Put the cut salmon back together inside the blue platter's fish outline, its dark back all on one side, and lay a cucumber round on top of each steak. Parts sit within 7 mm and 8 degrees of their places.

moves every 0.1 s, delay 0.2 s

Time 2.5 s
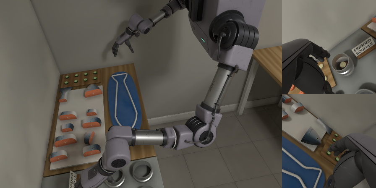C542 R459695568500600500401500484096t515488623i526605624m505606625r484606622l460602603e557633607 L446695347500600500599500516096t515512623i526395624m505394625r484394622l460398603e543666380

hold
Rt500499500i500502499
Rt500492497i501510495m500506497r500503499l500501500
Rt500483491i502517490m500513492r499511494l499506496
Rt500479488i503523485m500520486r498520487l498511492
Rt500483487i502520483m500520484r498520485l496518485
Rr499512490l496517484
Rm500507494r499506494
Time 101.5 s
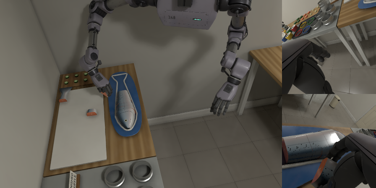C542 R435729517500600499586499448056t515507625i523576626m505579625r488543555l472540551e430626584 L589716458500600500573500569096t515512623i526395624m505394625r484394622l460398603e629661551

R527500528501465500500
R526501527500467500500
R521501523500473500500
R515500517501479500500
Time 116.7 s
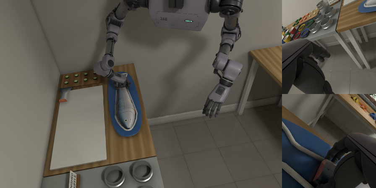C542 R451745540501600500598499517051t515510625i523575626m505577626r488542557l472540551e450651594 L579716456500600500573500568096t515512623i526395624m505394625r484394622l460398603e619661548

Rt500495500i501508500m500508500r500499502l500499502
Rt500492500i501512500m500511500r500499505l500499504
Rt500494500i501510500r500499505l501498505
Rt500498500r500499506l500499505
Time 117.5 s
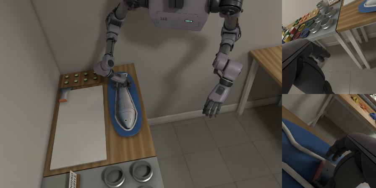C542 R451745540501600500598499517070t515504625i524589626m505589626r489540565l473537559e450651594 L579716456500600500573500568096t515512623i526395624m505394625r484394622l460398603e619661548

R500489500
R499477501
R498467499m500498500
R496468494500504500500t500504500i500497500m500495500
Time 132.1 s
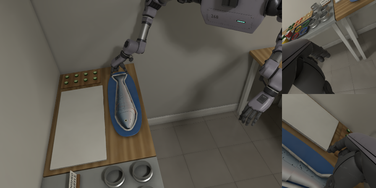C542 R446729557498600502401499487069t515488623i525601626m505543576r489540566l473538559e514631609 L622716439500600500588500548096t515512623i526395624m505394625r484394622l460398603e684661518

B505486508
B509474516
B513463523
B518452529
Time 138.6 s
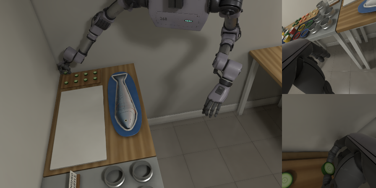C542 R345735584499600500414499552013t515526608i522564610m505544568r489541561l473539555e429636588 L578716456500600500573500568096t515512623i526395624m505394625r484394622l460398603e619661548

R523490468499498499500
R528496459
R533499455499498499500
R535500454499498499500
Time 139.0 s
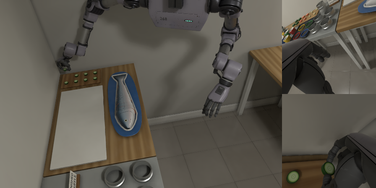C542 R352730574499600499413500550012t515526608i522564610m505544568r488541561l473539555e423622591 L578716456500600500573500568096t515512623i526395624m505394625r484394622l460398603e619661549

R536500454499497499500
R536500455499497500500
R539500456499497500500
R541500457498498499500
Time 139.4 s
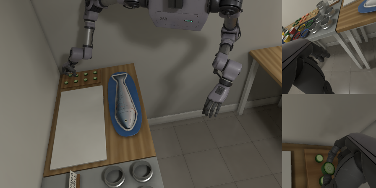C542 R366729555500600498412500547012t515526608i522564610m505544568r488541561l473539555e425624591 L578716456500600500573500568096t515512623i526395624m505394625r484394622l460398603e618661549

R541500460498498499500
R542500462499497500500
R546500464499497500500
R549500467499497500500
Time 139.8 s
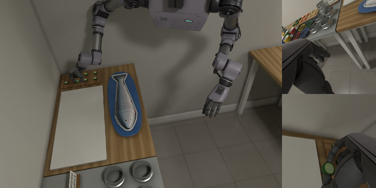C542 R383729538500600497410501544012t515526608i522564610m505544568r488541561l473539555e438641593 L578716456500600500573500568096t515512623i526395624m505394625r484394622l460398603e618661549

R550500473498496500500
R552501478498496499500
R554501486498496499500
R557500493498496499500
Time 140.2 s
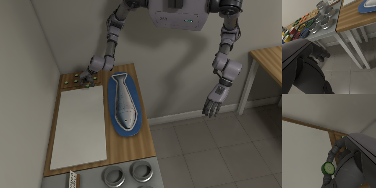C542 R407729524500600495408502539012t515526608i522564610m505544568r488541561l473539555e460659591 L578716456500600500573500568096t515512623i526395624m505394625r484394622l460398603e618661549

R557501504498496500500
R554501514498496500500
R551500524498495499500
R546500530499496499500
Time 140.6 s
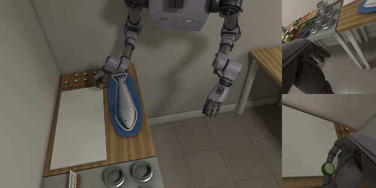C542 R431729525501600492406503534012t515526608i522564610m505544568r488541561l473539555e490663593 L579716456500600500573500568096t515512623i526395624m505394625r484394622l460398603e618661549

R539501532499497500500
R530501528498497500500
R519500520
R509500511
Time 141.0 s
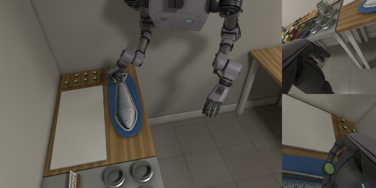C542 R446729536501600491404504529012t515526608i522564610m505544568r488541561l473539555e510652601 L579716456500600500573500568096t515512623i526395624m505394625r484394622l460398603e619661549

R503500503
R501500501500500499500
hold
hold
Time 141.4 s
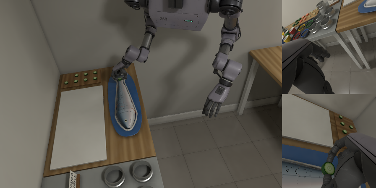C542 R450729540502599490404504528012t515526608i522564610m505544568r488541561l473539555e512648603 L578716456500600500573500568096t515512623i526395624m505394625r484394622l460398603e619661549

R500505500
R500511500
R499520501
R499526501
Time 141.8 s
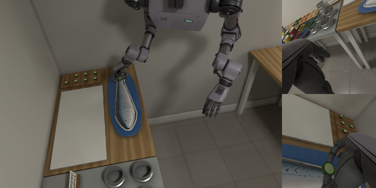C542 R450731540502599490404505528012t515526608i522564610m505544568r488541561l473539555e512649603 L578716456500600500573500568096t515512623i526395624m505394625r484394622l460398603e619661549

R499527501
R500522501
R500514500
R500506500t501501500
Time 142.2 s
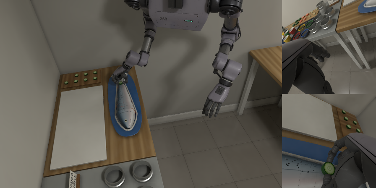C542 R450740541502599490404505528012t515526608i522564610m505544568r488541561l473539555e510653600 L578716456500600500573500568096t515512623i526395624m505394625r484394622l460398603e619661549

R500502500t500501500i500499500
R499501500t500499500i500501500
hold
Rt500499500i500501500
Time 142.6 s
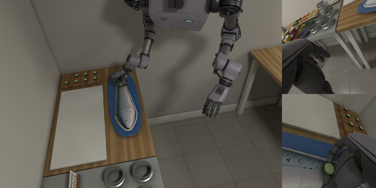C542 R450743541502599490404505528013t515526609i522564610m505544568r488541561l473539555e509654599 L578716456500600500573500568096t515512623i526395624m505394625r484394622l460398603e619661549

Rt500499500i500501500
Rt500496500i500503500
Rt500493501i501508500m500500502r500500502l500500501
Rt500495500m500500504r500499503l500499503
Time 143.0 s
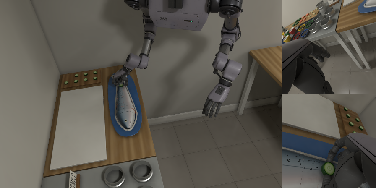C542 R450743540502599490404505528016t515524608i523566610m505544568r488541561l473539555e509654599 L578716456500600500573500568096t515512623i526395624m505394625r484394622l460398603e619661549

Rt500499500m500500504r500499503l500499503
Rm500500503r500499503l500499503
Rm500500502r500500502
hold
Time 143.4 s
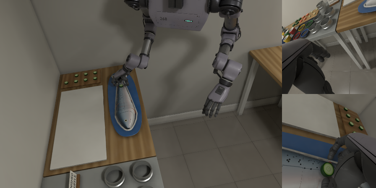C542 R450743541502599490404505528024t515519609i523573610m505544573r489540565l473538558e509654600 L578716456500600500573500568096t515512623i526395624m505394625r484394622l460398603e619661549

R500496500m500500501
R500490500
R500479500
R499471500
R493471500500504500500
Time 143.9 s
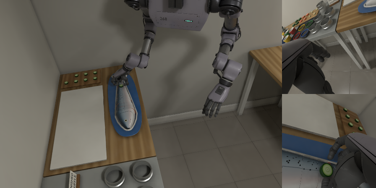C542 R450740541502599490404505528024t515520609i523573610m505544574r489540566l473537559e510652601 L578716456500600500573500568096t515512623i526395624m505394625r484394622l460398603e619661549

R485477499501509500500
R471487497501517500500
R458495497501524500500
R447500501502528500500
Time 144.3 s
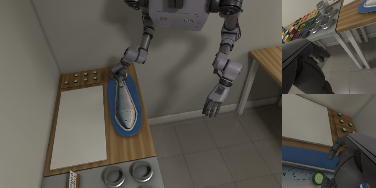C542 R446729540502600490407505536024t515520609i523573610m505544574r489540566l473537559e503652603 L578716456500600500573500568096t515512623i526395624m505394625r484394622l460398603e619661549

R443501505503529500500
R443501510503528499500
R442500514503526499500
R443499520503523499500
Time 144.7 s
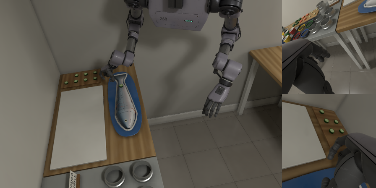C542 R424729541499600492428505569024t515520609i523573610m505544574r489540566l473537559e469655599 L578716456500600500573500568096t515512623i526395624m505394625r484394622l460398603e619661549

R446499524502520499500
R449500528502517499500
R451500532502515499500
R455500534502513499500
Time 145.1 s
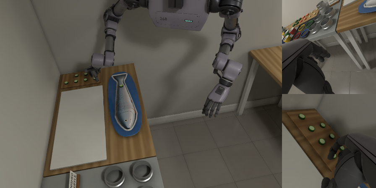C542 R398729552498600496456503590024t515520609i523573610m505544574r489540566l473537559e436637595 L578716456500600500573500568096t515512623i526395624m505394625r484394622l460398603e619661548

R457500536501511499500
R458500539501508499500
R460499541501506499500
R464500542501504499500
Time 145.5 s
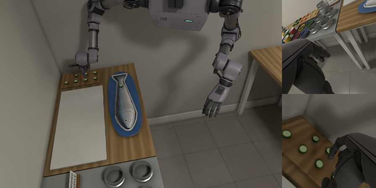C542 R381730565499600497471502596024t515520609i523573610m505544574r489540566l473537559e422622589 L578716456500600500573500568096t515512623i526395624m505394625r484394622l460398603e619661548

R467500541501503499500
R475500533501501499500
R483500524
R492501512
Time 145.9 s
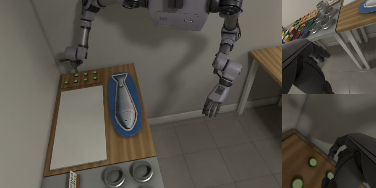C542 R366729582500600498476502597024t515520609i523573610m505544574r489540566l473537559e420621587 L578716456500600500573500568096t515512623i526395624m505394625r484394622l460398603e619661549

R498501504
hold
hold
R500505500
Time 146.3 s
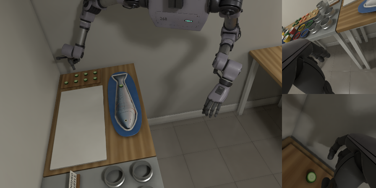C542 R363730586501600499476501597024t515520609i523573610m505544574r489540566l473537559e421622588 L578716456500600500573500568096t515512623i526395624m505394625r484394622l460398603e619661549

R499512500
R500524500
R500533500501500501500
R501539500
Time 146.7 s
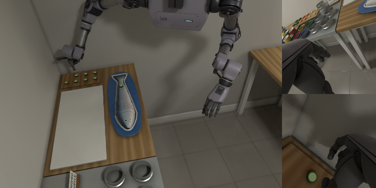C542 R362734586501600499476501597024t515520609i523573610m505544574r489540566l473537559e426632588 L578716456500600500573500568096t515512623i526395624m505394625r484394622l460398603e618661549

R501538499t500502500i500498500
R500529499t500505500i499494500
R500518499
R499508501i499494499
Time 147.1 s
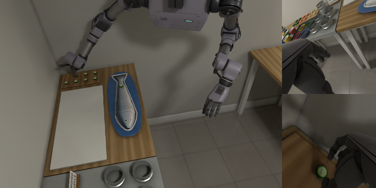C542 R363748586501600500476501597022t515521609i523572610m505544574r489540566l473537559e434652577 L578716456500600500573500568096t515512623i526395624m505394625r484394622l460398603e618661549

Ri499494499
Rt500501500
Ri500500501
Rt500500499i500499499m500500499r500500499
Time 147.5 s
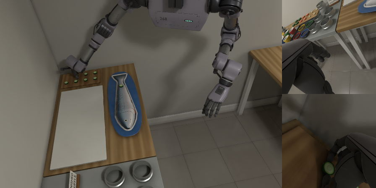C542 R362751586500600500476500597014t515525608i522564609m505544574r489540566l473537559e435655574 L578716456500600500573500568096t515512623i526395624m505394625r484394622l460398603e619661549

Rm500500497r500500497l500501498
R501500500t501502499i500497499l500500498
R500496500m500500497r500500497l500500497
R499490500t500502500m500500497r500501498l500500498
R498478501r500501498
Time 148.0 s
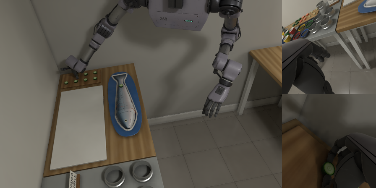C542 R363751586500600500476500597013t516525608i522563609m505544571r489540563l473538557e435654575 L578716456500600500573500568096t515512623i526395624m505394625r484394622l460398603e619661549

R499467501i500497499l500501499
R500460500m500500499
R502461497500499499500
R509470488500498499500
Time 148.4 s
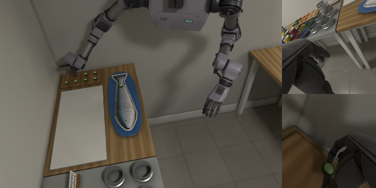C542 R362741587499600500476500597013t515526608i522563609m505544569r488541561l473538555e430639586 L578716456500600500573500568096t515512623i526395624m505394625r484394622l460398603e619661548

R517480478500497500500
R527491467499495500500
R533497460499493500500
R537500457499491500500
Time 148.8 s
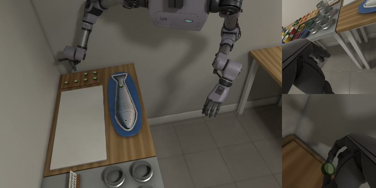C542 R369729578498600500471499596013t515526608i522563609m505544568r488541561l473539555e421620588 L578716456500600500573500568096t515512623i526395624m505394625r484394622l460398603e619661549

R539501457499490500500
R540500457499489500500
R541500458499488500500
R543500460499486501500
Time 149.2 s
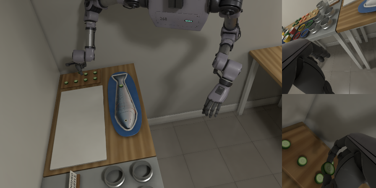C542 R385729560498600499458500591013t515526608i522563609m505544568r488541561l473539555e427627592 L578716456500600500573500568096t515512623i526395624m505394625r484394622l460398603e618661549

R545501462498484501500
R546501465498483501500
R547500467498481501500
R550501470498479501500
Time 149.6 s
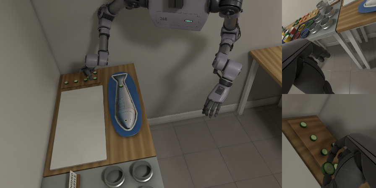C542 R404729544497600497439501579013t515526608i522563609m505544568r488541561l473539555e448647596 L578716456500600500573500568096t515512623i526395624m505394625r484394622l460398603e618661549

R552501474498476500500
R554501479498473500500
R555501485498470501500
R556501492498468501500
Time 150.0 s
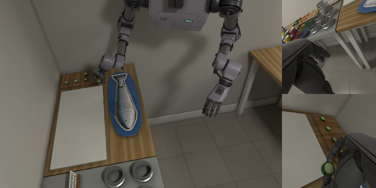C542 R425729533498600493416502554013t515526608i522563609m505544568r488541561l473539555e480661596 L578716456500600500573500568096t515512623i526395624m505394625r484394622l460398603e618661549

R554500497498467501500
R543500502498472500500
R531501504498479499500
R518501504499487499500
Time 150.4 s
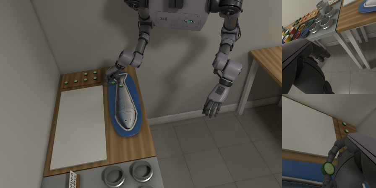C542 R445728531500600492402501518013t515526608i522563609m505544568r488541561l473539555e509654599 L579716456500600500573500568096t515512623i526395624m505394625r484394622l460398603e618661549

R508501502
hold
R501501500499499500500
hold
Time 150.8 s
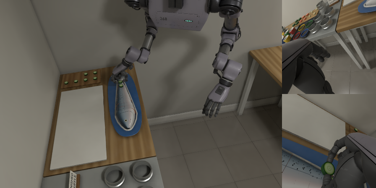C542 R451728532502600491400502503013t515526608i522563609m505544568r488541561l473539555e514650601 L578716456500600500573500568096t515512623i526395624m505394625r484394622l460398603e619661549

hold
R499505500
R499511501
R499519501
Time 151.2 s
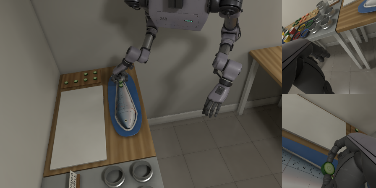C542 R451729532502599490400502502013t515526608i522563609m505544568r488541561l473539555e514650602 L578716456500600500573500568096t515512623i526395624m505394625r484394622l460398603e619661549

R500526502
R500526502
R500520501
R500513501
